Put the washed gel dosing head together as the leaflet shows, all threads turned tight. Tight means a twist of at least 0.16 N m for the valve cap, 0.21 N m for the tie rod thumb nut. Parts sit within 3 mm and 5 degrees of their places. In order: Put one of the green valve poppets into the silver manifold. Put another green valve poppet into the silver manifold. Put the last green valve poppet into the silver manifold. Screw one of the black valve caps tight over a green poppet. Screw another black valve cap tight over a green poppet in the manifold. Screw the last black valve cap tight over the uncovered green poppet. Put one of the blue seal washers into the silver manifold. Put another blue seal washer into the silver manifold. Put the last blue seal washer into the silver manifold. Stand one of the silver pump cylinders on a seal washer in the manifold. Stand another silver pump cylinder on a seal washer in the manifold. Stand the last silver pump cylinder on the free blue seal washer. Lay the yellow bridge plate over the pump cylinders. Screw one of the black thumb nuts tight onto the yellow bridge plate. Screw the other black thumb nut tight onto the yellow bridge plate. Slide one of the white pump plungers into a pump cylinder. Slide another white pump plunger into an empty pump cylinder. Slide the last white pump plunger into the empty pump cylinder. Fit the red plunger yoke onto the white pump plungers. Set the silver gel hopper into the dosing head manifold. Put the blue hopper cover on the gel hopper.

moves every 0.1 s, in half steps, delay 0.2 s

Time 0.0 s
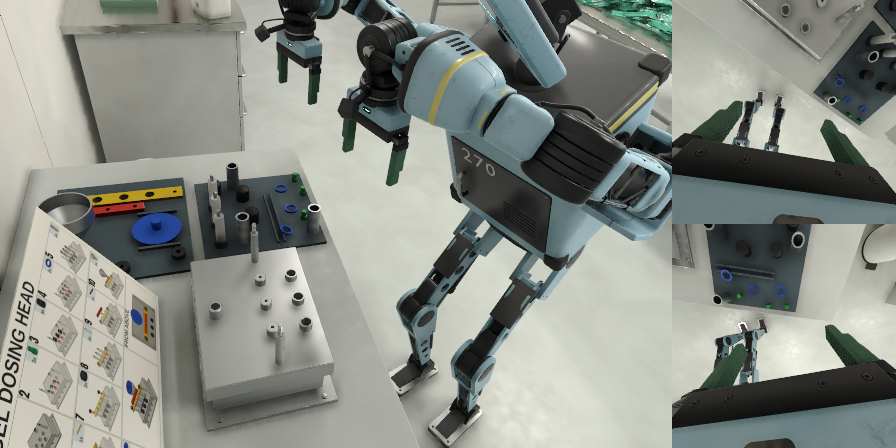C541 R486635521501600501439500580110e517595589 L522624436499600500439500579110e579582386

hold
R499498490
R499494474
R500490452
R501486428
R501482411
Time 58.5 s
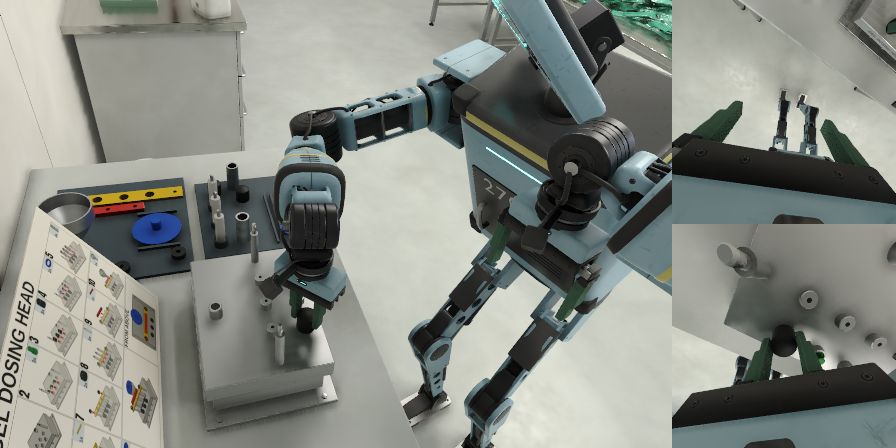C541 R499677389499600500433499574033e498632466 L573624367500600500444500583110e628589317

R498500502498612498500
R496500501498612498500
R496500501500612498500e502510502
R496500501500610498500
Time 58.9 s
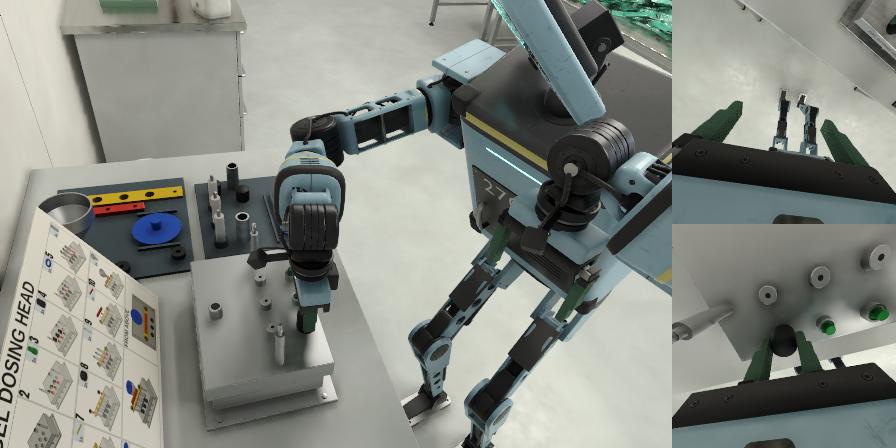C541 R499677389500600500498499600033e499635465 L573624367500600500443500582110e628589317

R496500503500592500500
R496500503500572500500
R496500503500564500500
R496500503500558500500
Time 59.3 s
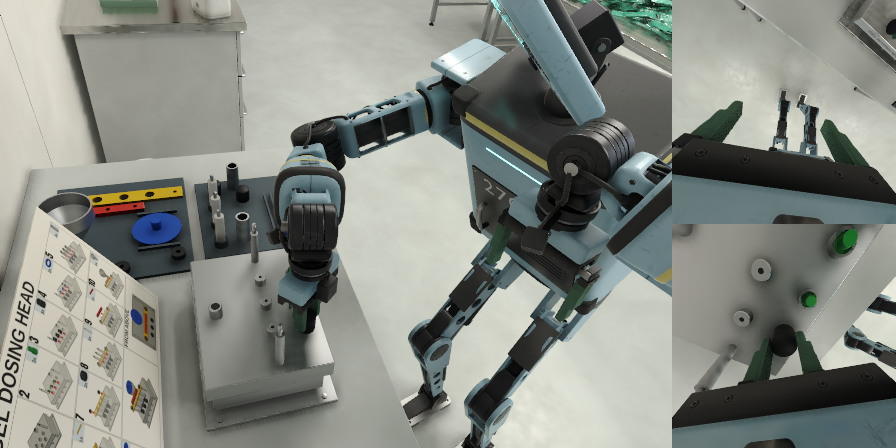C541 R499677389500600500562500579033e500637465 L573624367500600500443500582110e628589317

R496500503500538500500
hold
hold
R500500500500500500500
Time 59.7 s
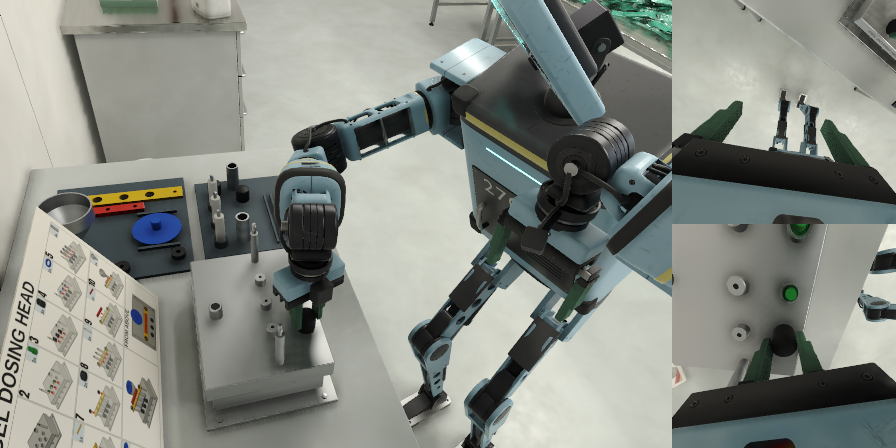C541 R499677389500600500580500559033e500638465 L573624367500600500443500583110e628589317

hold
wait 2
R500500502500500500510
hold
hold
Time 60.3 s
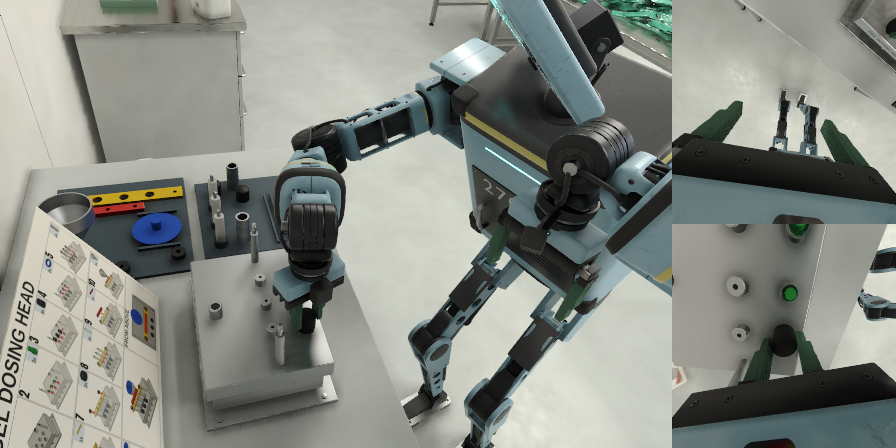C541 R499677389500600500580501559035e500638465 L573624367500600500444500583110e628589317

hold
hold
R498484502500502500500
R497464506e492474503
R492458533500494500500e478460531
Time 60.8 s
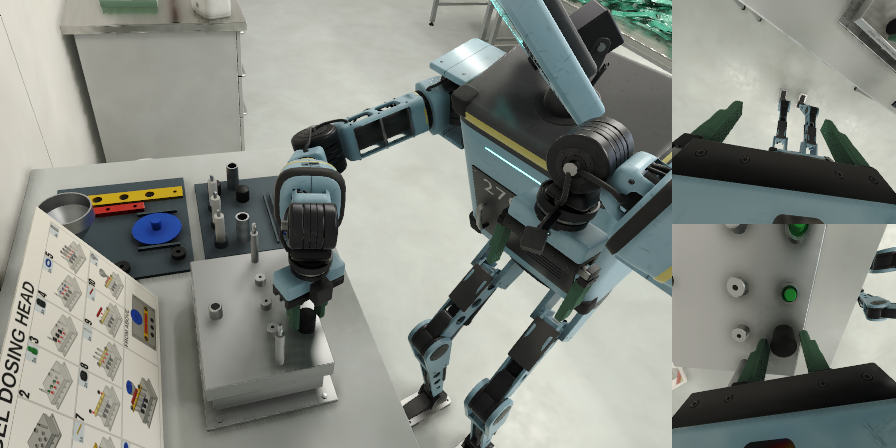C541 R499676389500600500581500559043e500638465 L573624367500600500444500583110e628589317

R485464571500486500500e465456570
R480478596500480500500e466470594
R478492608500476500500e472488605
R478502606500476500500
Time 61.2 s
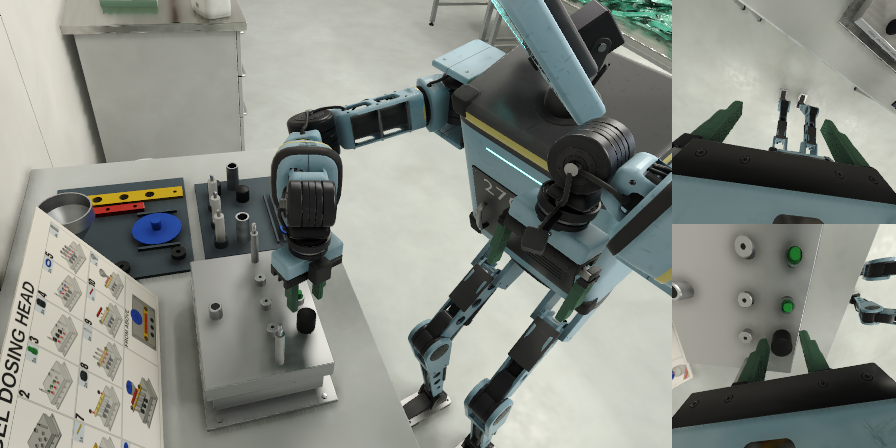C541 R497669399499600500577501564043e494630478 L573624367500600500443500583110e628589317

R478506606502476498500
R474506608502476500500
R472510607500476500500
R470510605500476500500
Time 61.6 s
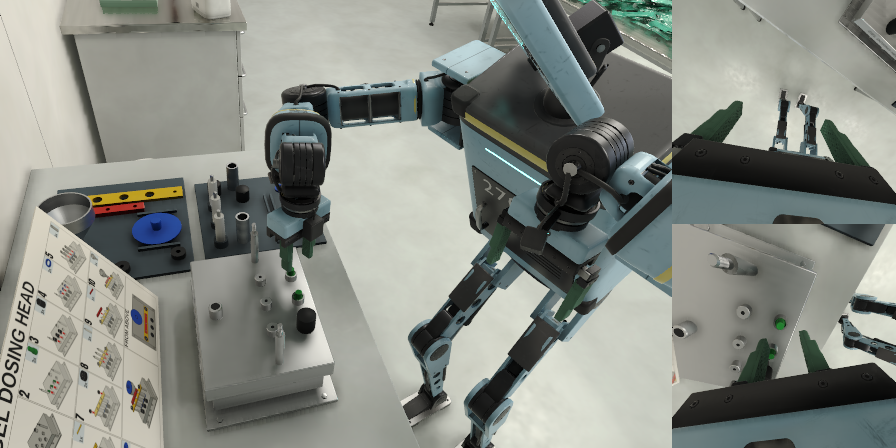C541 R492669422500600500564500577043e492631501 L573624367500600500443500583110e628589317

R466510605500476500500e519490603
R462508604502476500500e524484598
R459508602502476500503
R457510599500476500500
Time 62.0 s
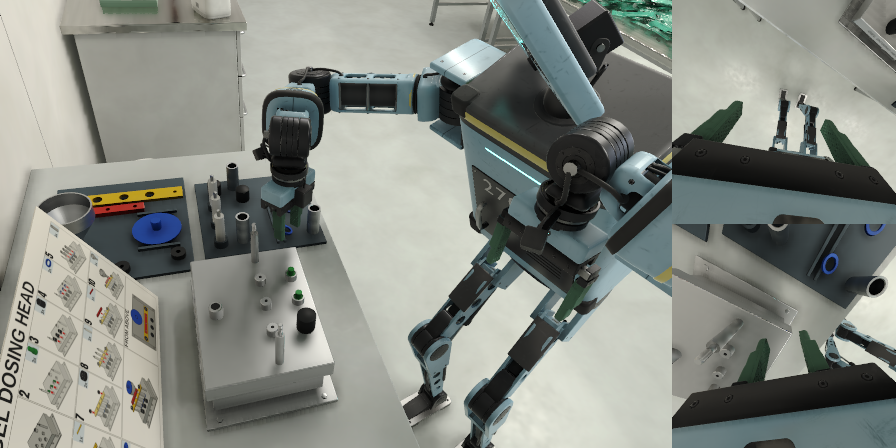C541 R485671445500600499549501587043e496629524 L573624368500600500443500583110e628589317

R453508599500476500500
R449508598502476500500
R448508594500476502500
R446512594500476502500
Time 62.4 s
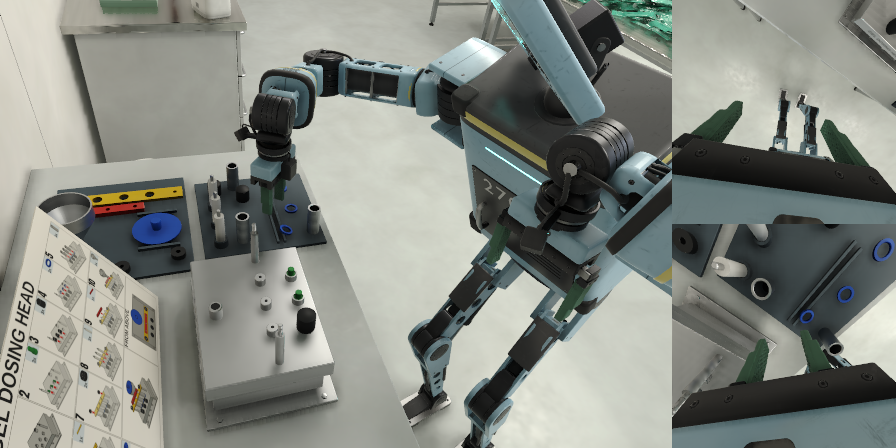C541 R475673467500600500533500595046e503627541 L573624368500600500444500583110e628589317

R444514594500476500500
R444522592502476500500
R446530588502476502500
R459540571502480502500
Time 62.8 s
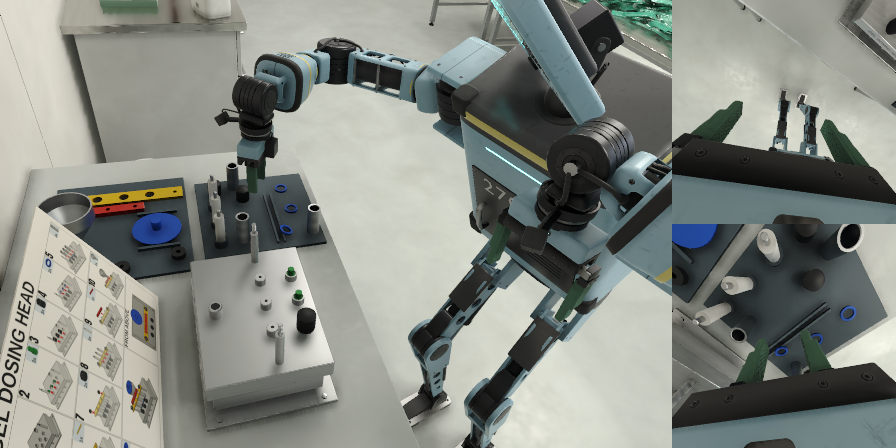C541 R464676487500600499515501599046e510624550 L573624368500600500444500583110e628589317

R472546547500488500500
R485540524500494500500
R495528509
R500516502
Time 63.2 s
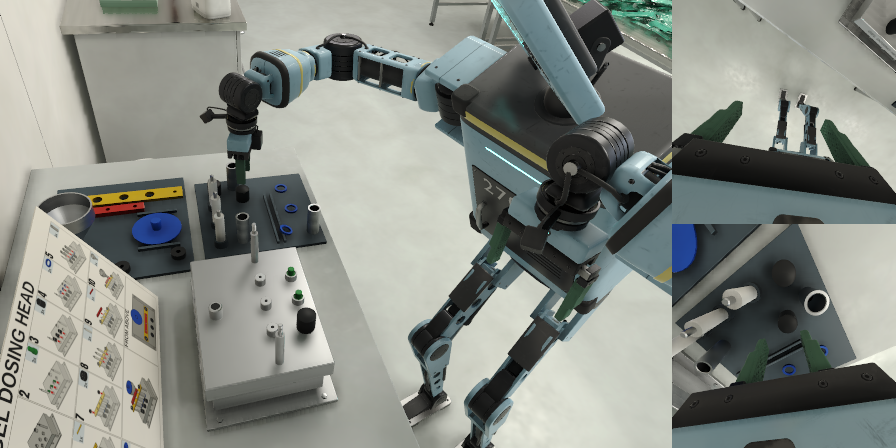C541 R456685500501600500503500600046e512625553 L573624368500600500443500583110e628589317

R500510500
R500506498
hold
hold
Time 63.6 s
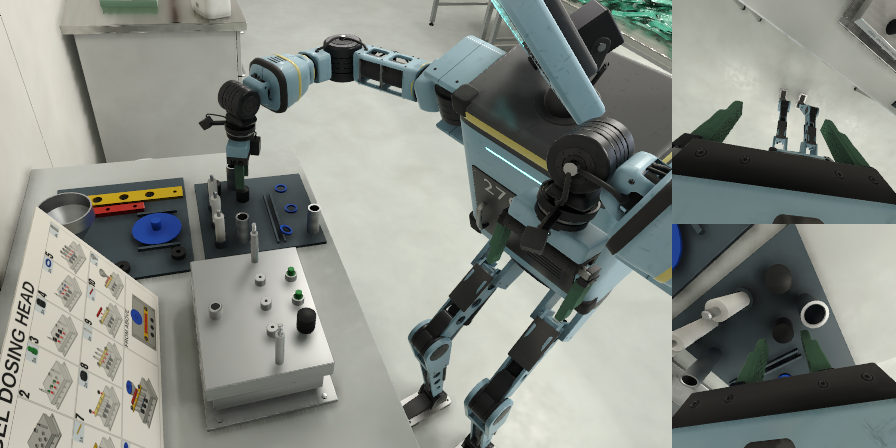C541 R455688501500600500503500600046e512625553 L573624368500600500443500583110e628589317

hold
R500510498
R500524498
R500534498
R500534498
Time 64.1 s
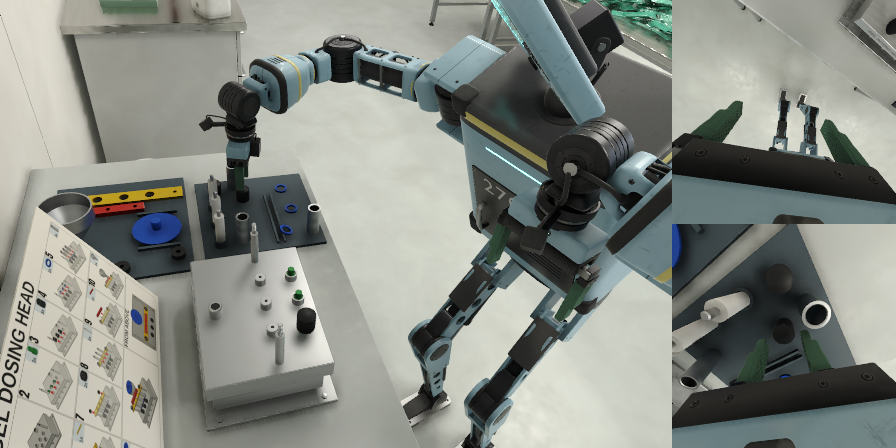C541 R455690501500600500503500600046e512626553 L573624368500600500444500583110e628589317

R500526500e498500498
R498516500e500496500
R498506500
hold
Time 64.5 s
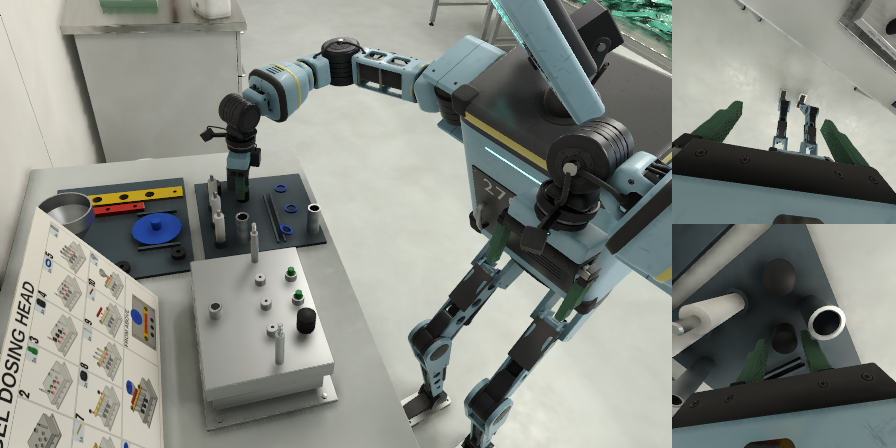C541 R455696501500600500503500600046e511627552 L573624368500600500444500583110e628589317

hold
R500500500500500500478
hold
hold
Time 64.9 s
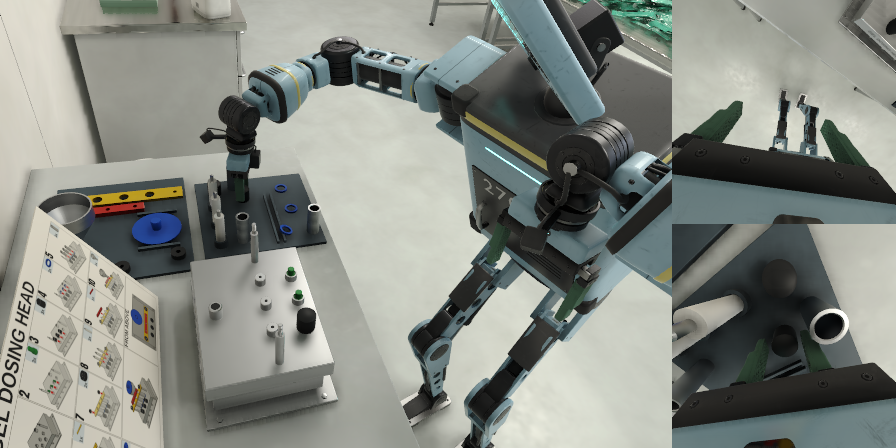C541 R455697500500600500503500600040e511627552 L573624368500600500444500583110e628589317

hold
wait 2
R502478498
R505456493500498500500
R511432475500490500500
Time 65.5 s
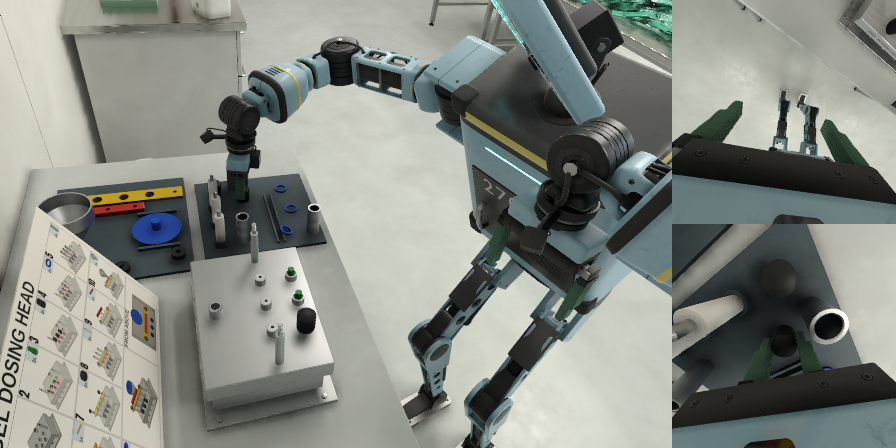C541 R455695500500600500503500600033e511626552 L573624368500600500443500583110e628589317

R518420454500478500500
R527424435500470500500
R533438419500464500500
R538452410502462500500
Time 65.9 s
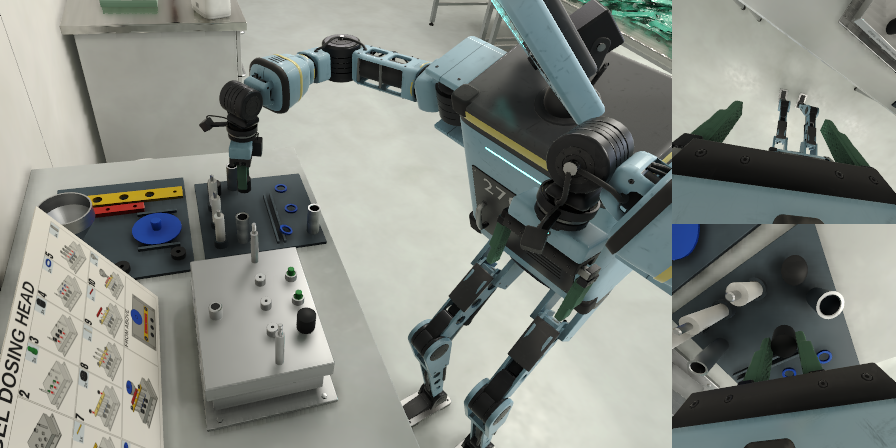C541 R458681493500600500492500600033e510625550 L573624368500600500443500583110e628589317

R539462404500460500500e463502445
R539470400500460498500
R541474398500462498500
R543480399500462500500
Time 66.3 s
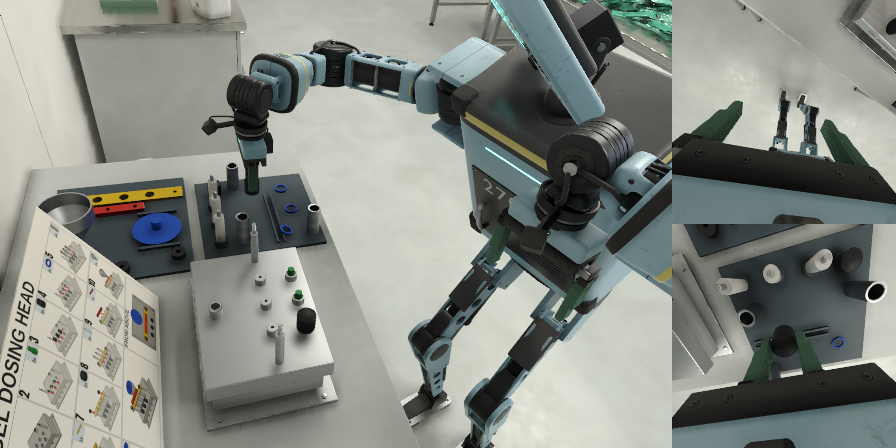C541 R466671474499600500464500593033e502625539 L573624368500600500443500583110e628589317

R541482398498462500500
R541482398500462500500e470500420
R541482398500462500500
R541482398500460500500
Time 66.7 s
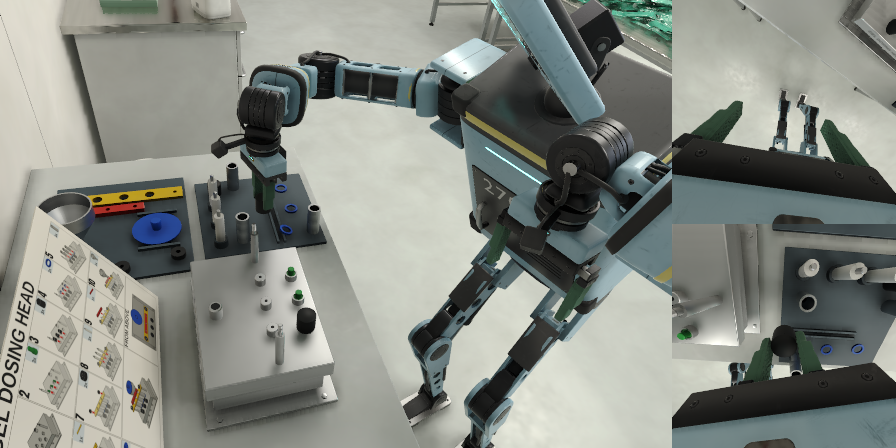C541 R475667452500600500439500579033e495627522 L573624368500600500444500583110e628589317

R541484398498460500500e484494407
R541486398498462500500e488474408
R541490398500462500500e494474406
R541498398500462500500e502490405
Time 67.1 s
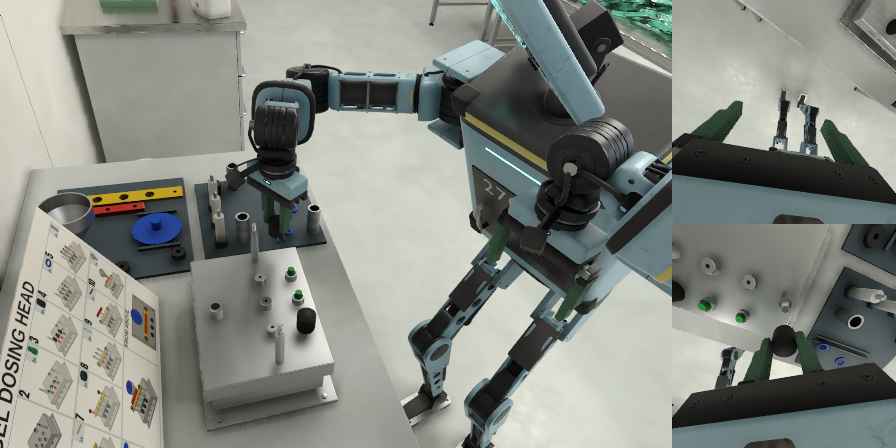C541 R484663430500600500418500557033e491625502 L573624367500600500444500583110e628589317

R539510400498464500500e508500406
R530528421498472500500
R521540450500484502500
R509538477500494502500
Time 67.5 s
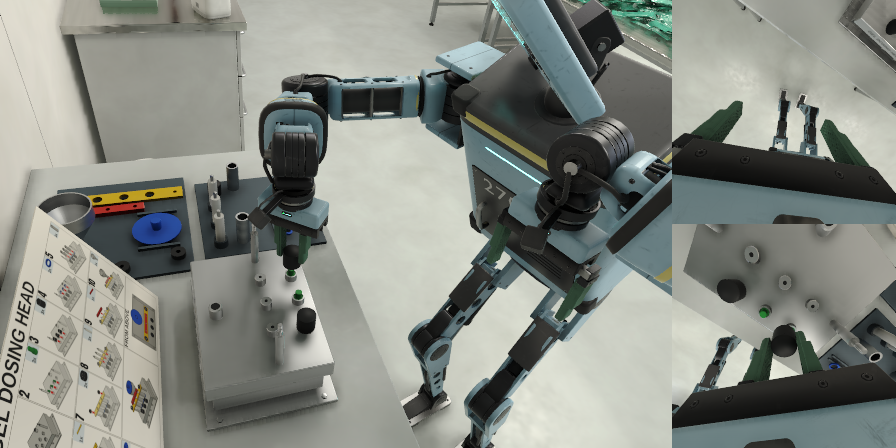C541 R493665407500600500405500532033e492624483 L573624367500600500443500583110e628589317

R503530492498498500500
R500518500
R500510502
R500504500
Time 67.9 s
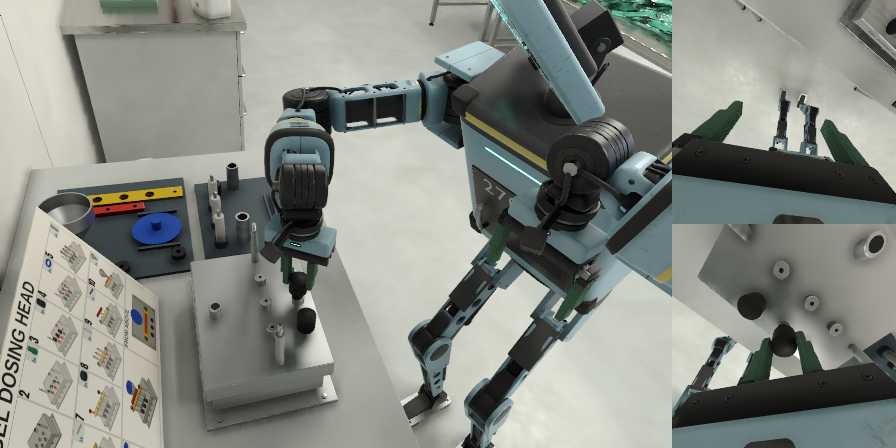C541 R494671404500600500404500529033e493627481 L573624368500600500444500583110e628589317

R500502500
hold
hold
R500500500
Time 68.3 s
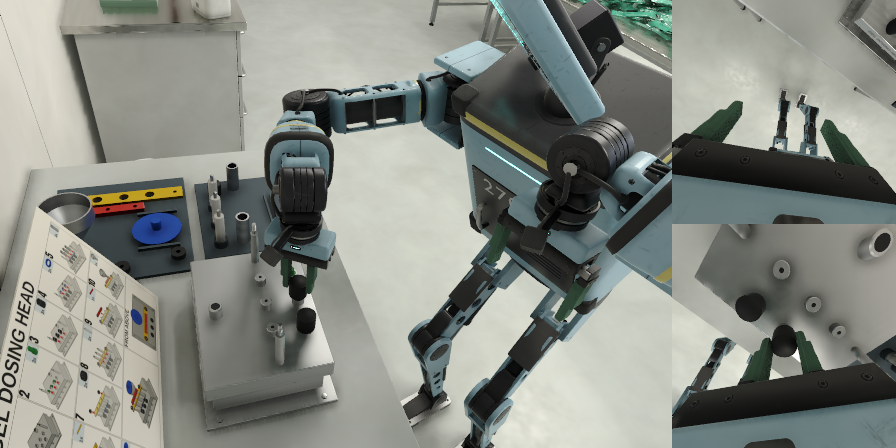C541 R494672404500600499404500529033e493627481 L573624368500600500443500583110e628589317

R500502498
R501506496
R500510498
R500510500
R500510500
R500510500
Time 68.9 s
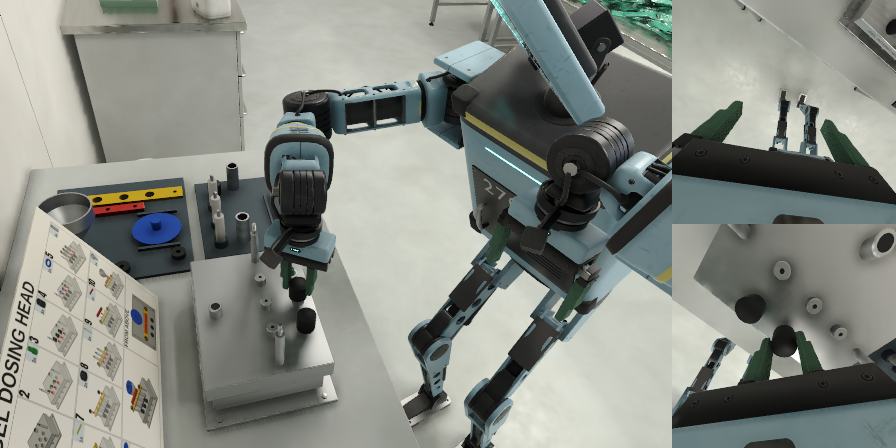C541 R494674403500600500404500529033e493628481 L573624367500600500443500583110e628589317

R500512500
R500508500
hold
R498504500502500500500
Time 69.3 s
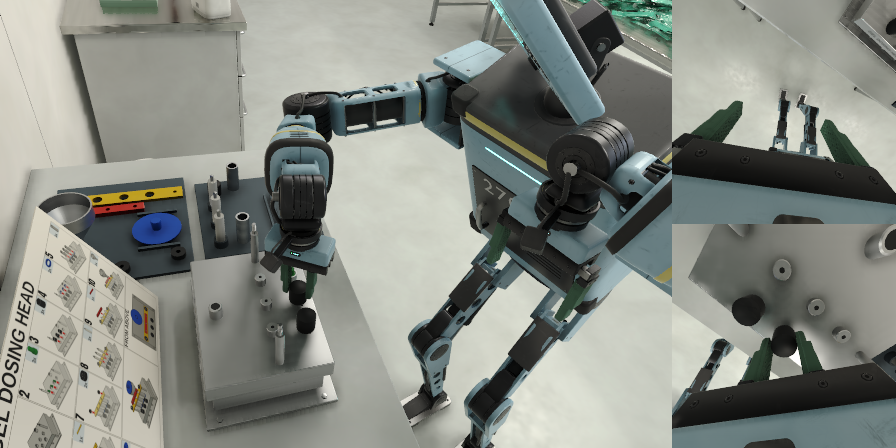C541 R495676403500600499404500529033e493629481 L573624368500600500443500583110e628589317

hold
hold
R498504500500540500500
R498504500500580500500
R500504500502598498500e500504498
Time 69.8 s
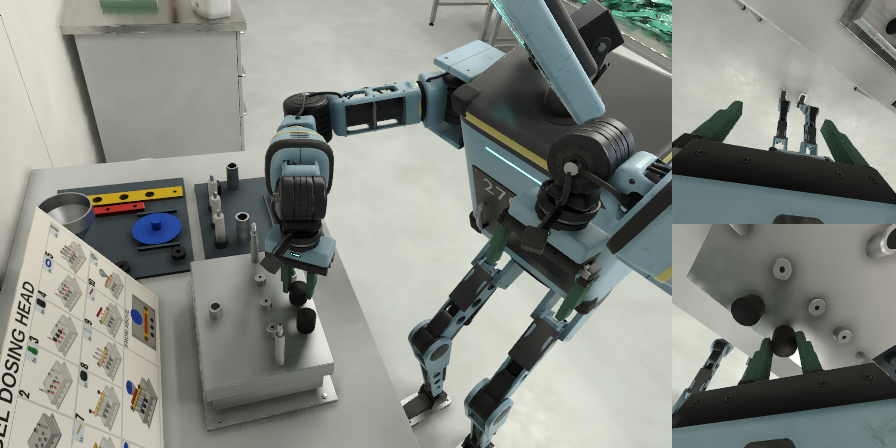C541 R495676403500600500408500539033e493630481 L573624368500600500444500583110e628589317

R500504500502600498500
R500504500500600498500
R500504500500598498500
R500504500500598498500
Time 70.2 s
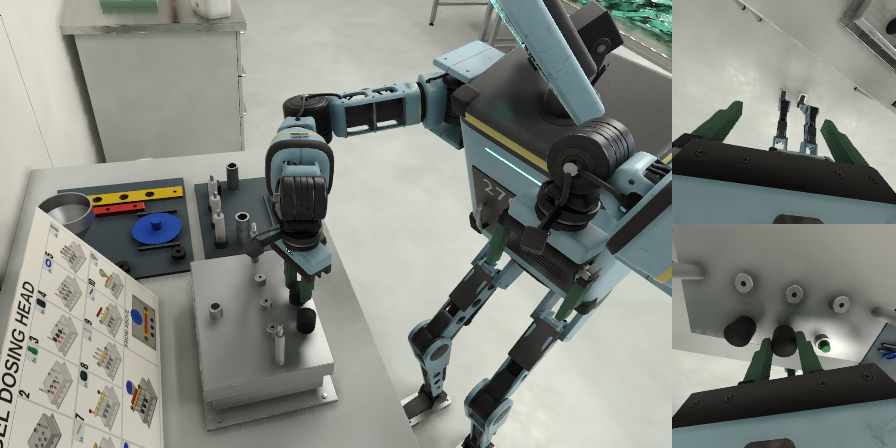C541 R495676403499600500448500586033e493631480 L573624368500600500443500583110e628590317

R500504500500598498500e502506498
R500504498500598498500
R500504498501598496500
R500504498501598496500
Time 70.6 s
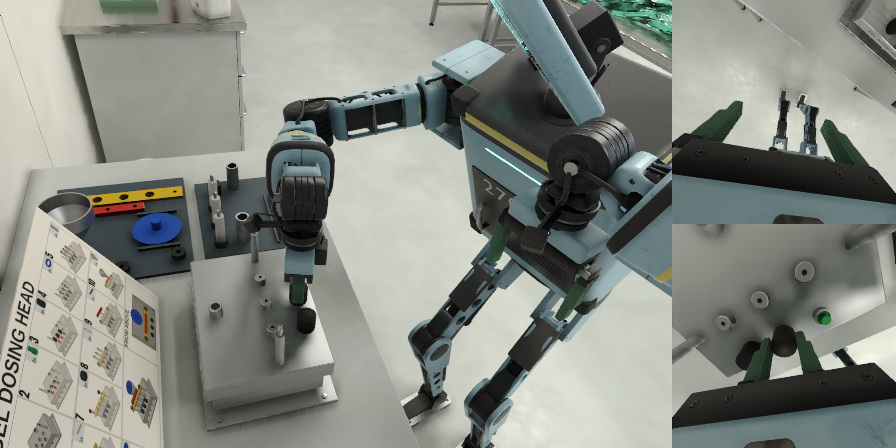C541 R495676404499600500518500598033e494633480 L573624368500600500444500583110e628589317

R500504498500598498500e502508500
R498504498500596498500
R498504498500584498510
R498504498500514498500
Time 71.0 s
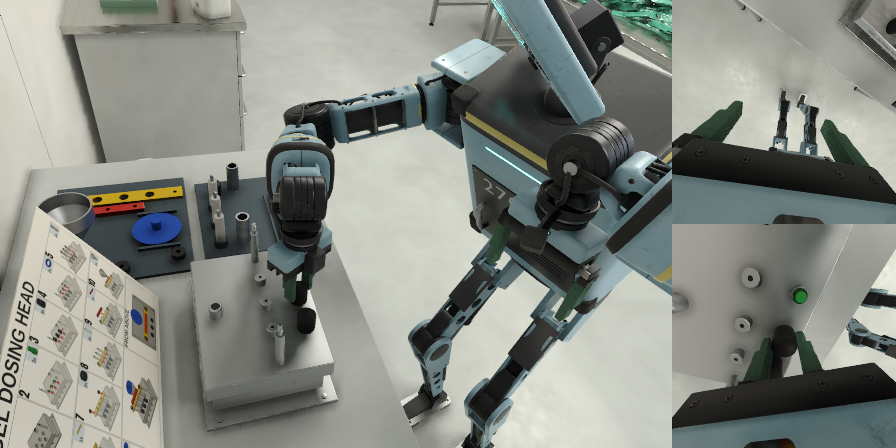C541 R495676404499600500583501555033e494635480 L573624368500600500444500583110e628589317

R500502500500434498500
R500498500500396500500e496484503
R500498500498390502500
R500500500498390502500
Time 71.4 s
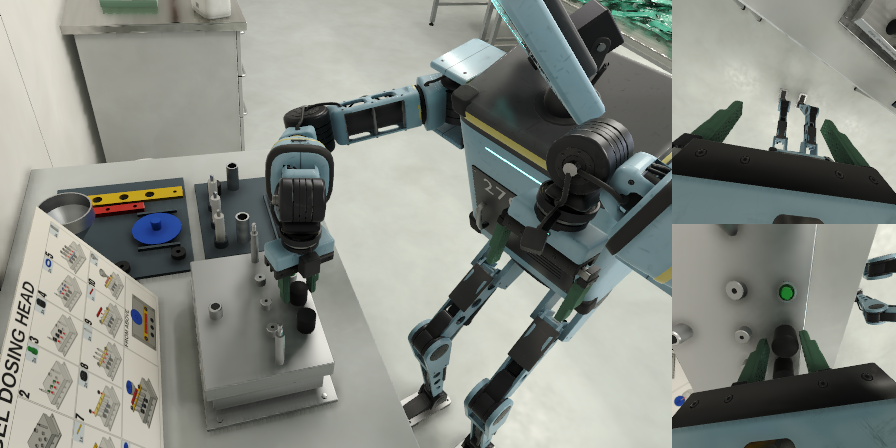C541 R494676403500600500573500569043e494634480 L573624367500600500443500582110e628589317

R500500500500390502500
R500500500500390500500e498486500
R500500500500388500500
R500500500500388502500
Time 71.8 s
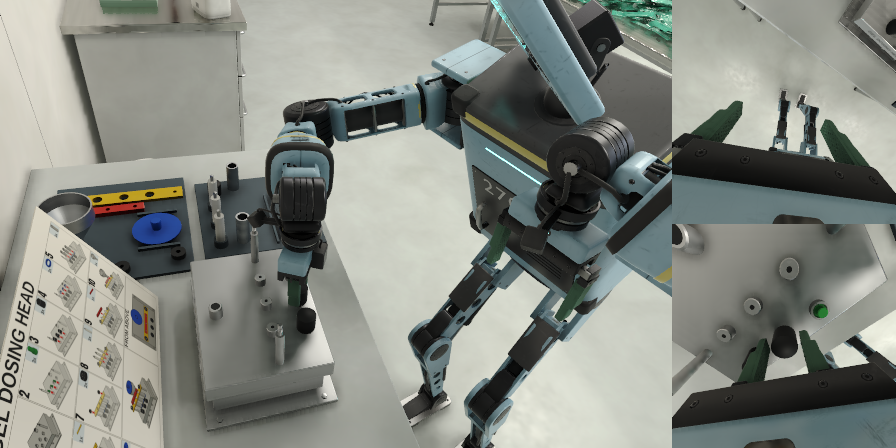C541 R494676403500600500490500599043e494632480 L573624367500600500443500582110e628589317

R500500500500390502500
R500500500500388500500e498488502
R500500500500388500500
R500500498498388502500
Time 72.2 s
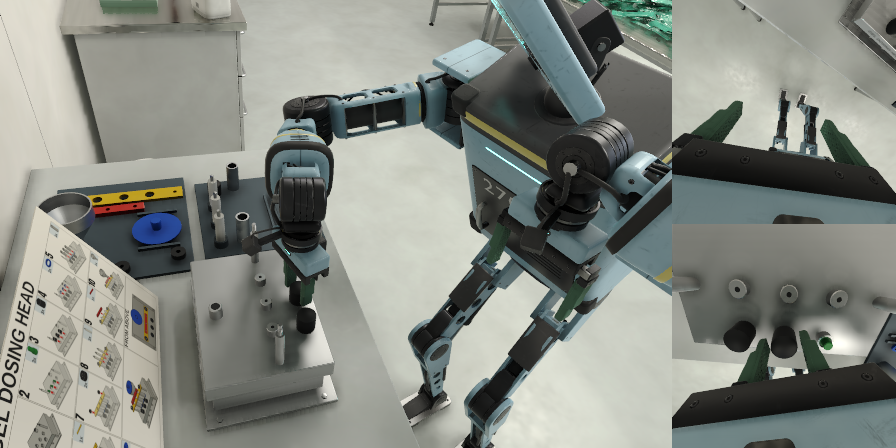C541 R494676403500600500427500568043e493630480 L573624368500600500444500583110e628589317

R500500500498388502500
R500500500500388502500e498488502
R500500500500390502500
R500498500500390502500
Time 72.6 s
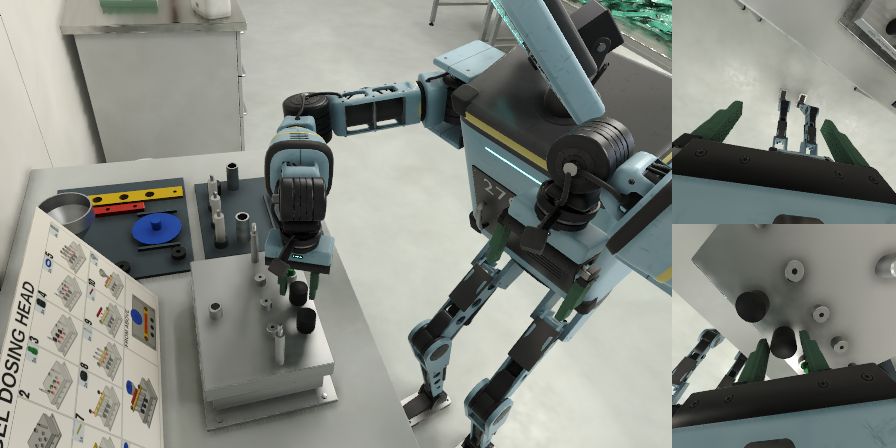C541 R494676403500600500400500492043e493628481 L573624368500600500444500583110e628589317

R502500500500388500500
R500500500500390500500e500492500
R500500500500390502500
R500500500498388502500
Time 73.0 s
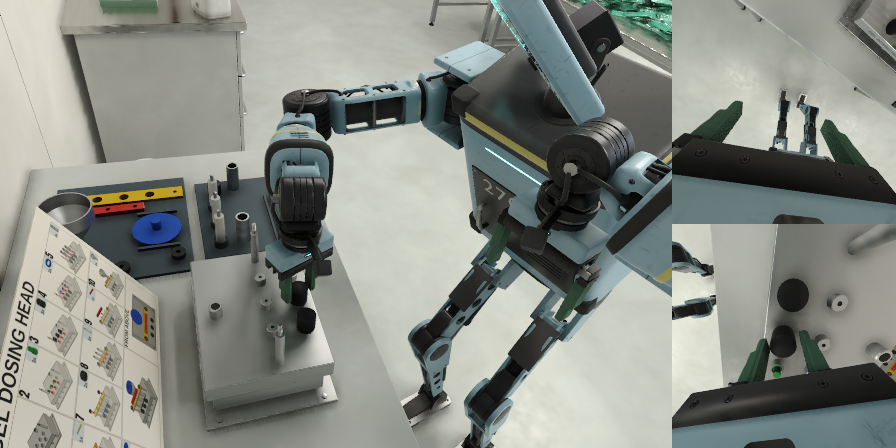C541 R495676403500600500438500421043e493627481 L573624368500600500443500582110e628589317

R500502500500388502500e498490502
R500500500500390502500
R500498500500390500500
R500498500500390500500
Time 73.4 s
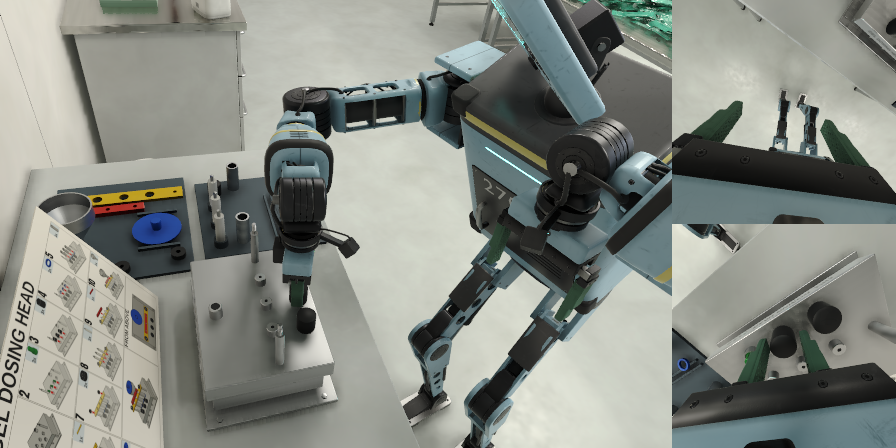C541 R494676403499600500516500401043e493625481 L573624367500600500443500583110e628590317

R500500500498390502500
R500500500498390502500e500492502
R500500500500402500481
R500500500500480500500
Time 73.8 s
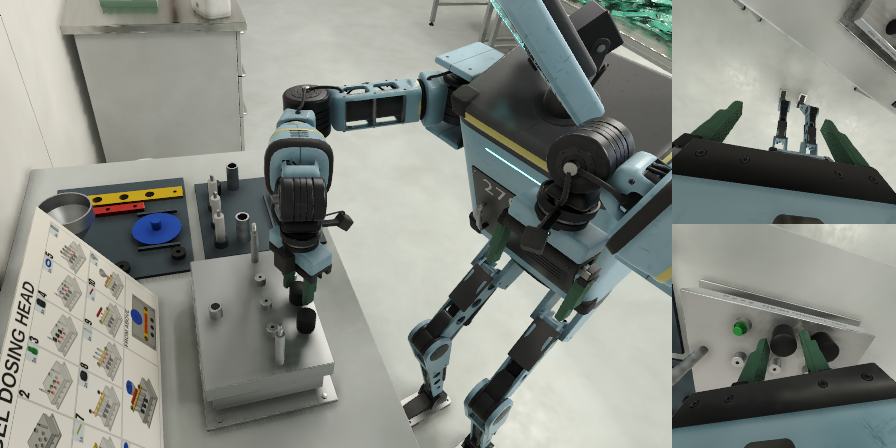C541 R495676403500600500583500444043e493625481 L573624367500600500443500583110e628589317

R500502500500562500500
R500502500500604498500e500504502
R500502500500610498500
R500502500500610498500
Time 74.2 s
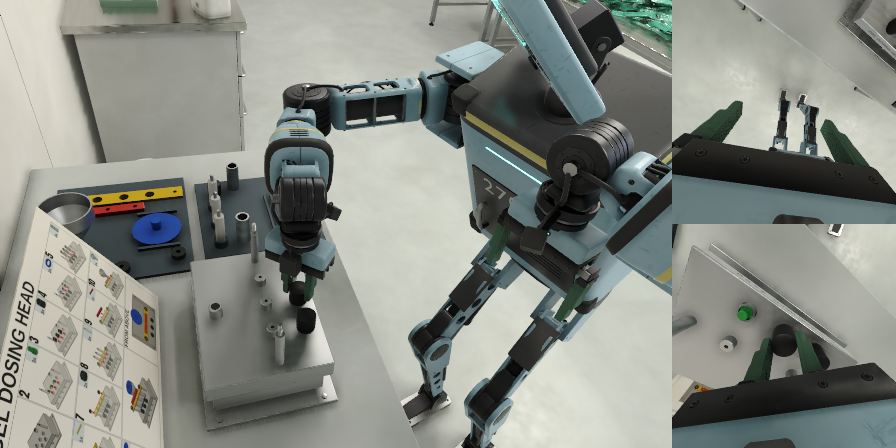C541 R494676403500600500575500433033e493625481 L573624368500600500444500583110e628589317

R500502500500612498500
R500502498500612498500e500502498
R500502498500612498500
R500502498501610496500
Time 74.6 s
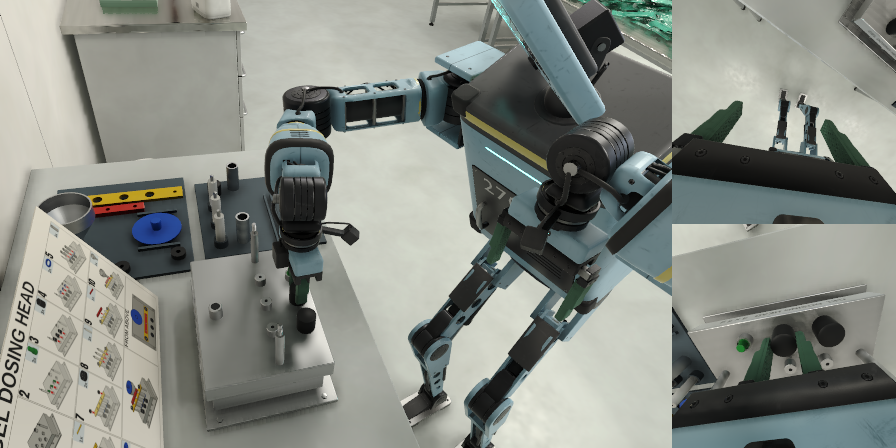C541 R494676404499600500502500400033e493626481 L573624368500600500443500583110e628589317

R500502498501612496500
R500500498501612496500e500504500
R500500498500612498500
R501500496500610498500
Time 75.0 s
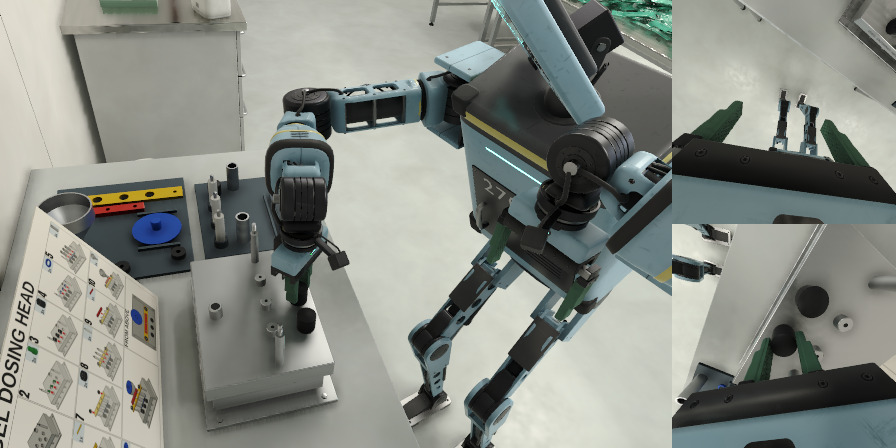C541 R494676404499600500436500424033e493627481 L573624368500600500444500583110e628589317

R501500496499612496500
R501500496499612496500e502506498
R499500496499612496500
R499500496499612496500
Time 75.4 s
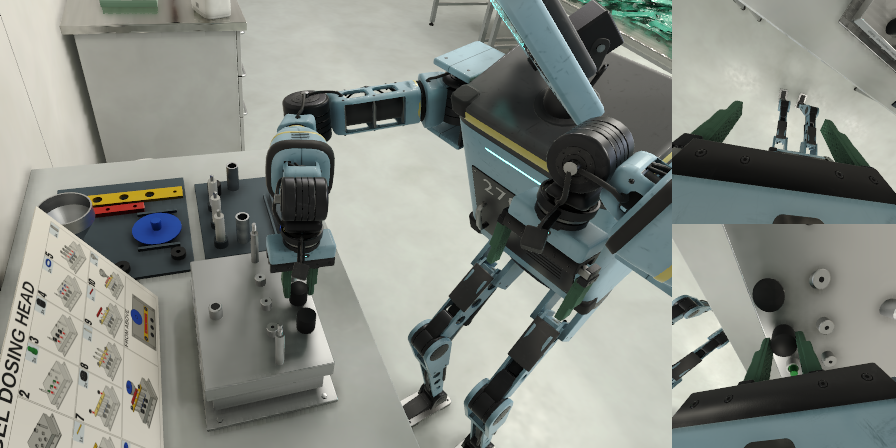C541 R495676404499600500400499505033e493629481 L573624368500600500444500583110e628589317

R499500496499612496500e500506498
R499500496499612496500
R499502496499610496500
R496502498498610498500
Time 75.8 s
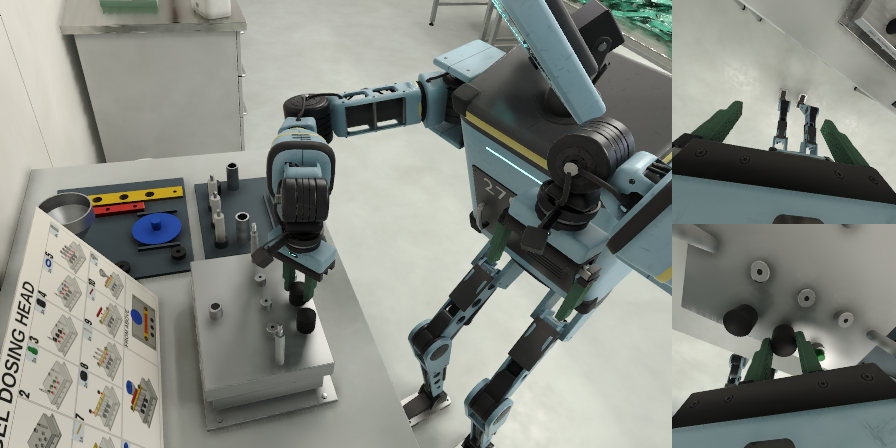C541 R495676404499600501429498570033e493630480 L573624368500600500443500583110e628589317

R496502498498612498500e502508502
R496502498498612498500
R496502498498612498500
R496502499498610498500
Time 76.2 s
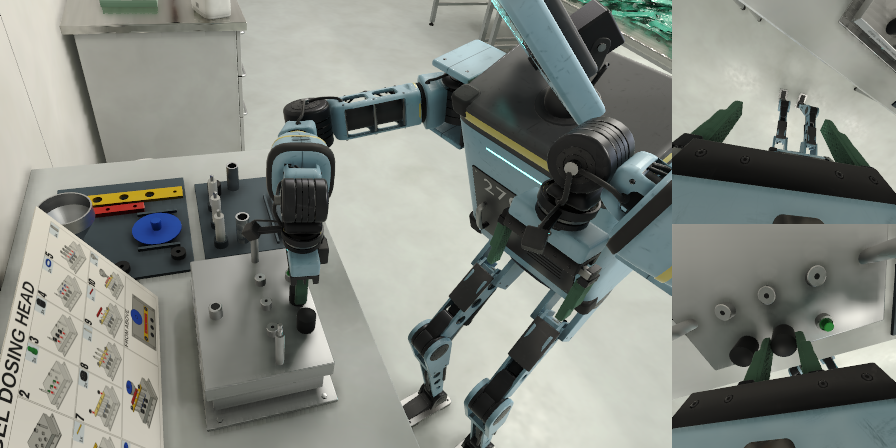C541 R495677404499600501503499600033e494632480 L573624368500600500443500582110e628589317

R496502499498610500500e501512504
R496502499498612500500
R496502499498606498500
R498502500498568500500e500504502
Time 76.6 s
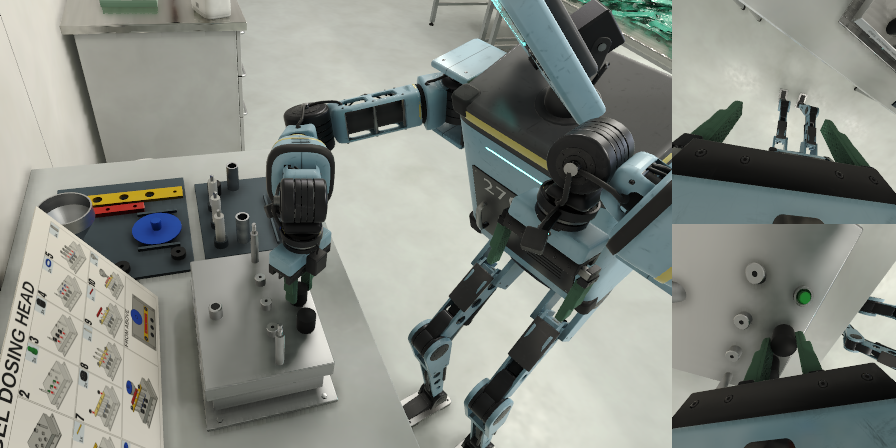C541 R495677403500600501575500567032e495635479 L573624367500600500444500583110e628589317

hold
R498500502500504500500
hold
hold
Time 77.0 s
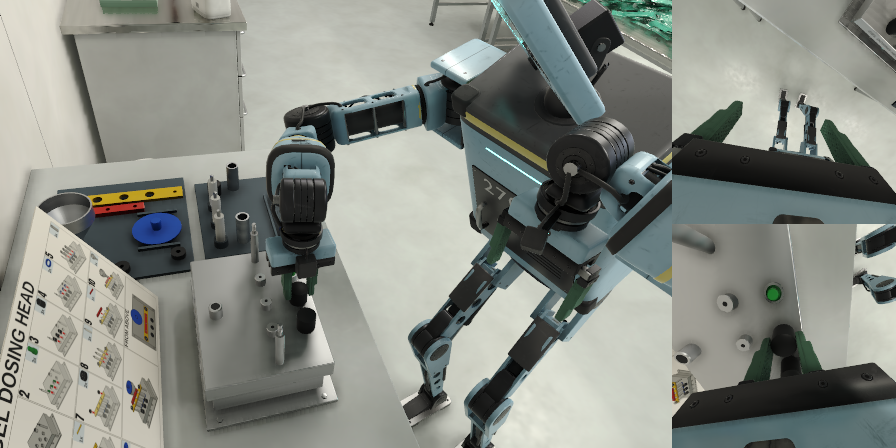C541 R495677403500600500595500532032e495635479 L573624367500600500443500582110e628589317

R498500502500454500511
R498500502498408500500
R498500500498390500500
R500500498498388502500e496486501
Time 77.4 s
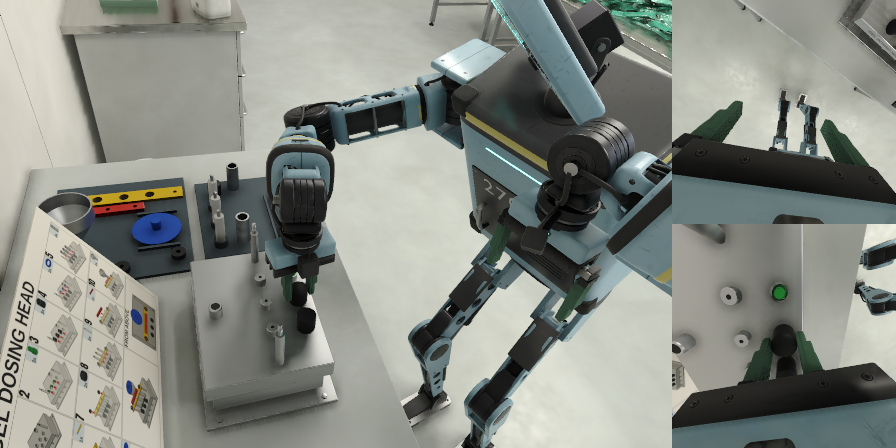C541 R495677403500600500580500560044e494635480 L573624367500600500443500583110e628589317

R500500498500388502500
R500500502500390502500
R500500500500388500500
R500500500500388500500e498486502
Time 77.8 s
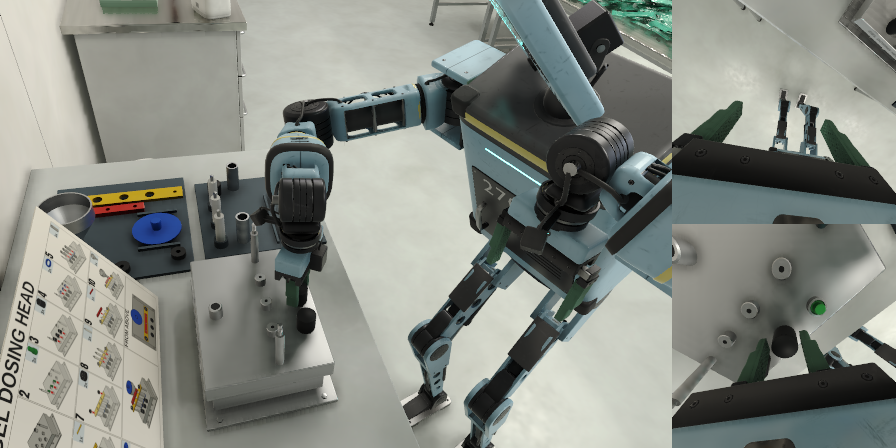C541 R494677403500600500510500599043e494633480 L573624367500600500444500583110e628590317

R500500498498390502500
R500500500498390502500
R502500500500390502500
R500498500500390502500e498488500
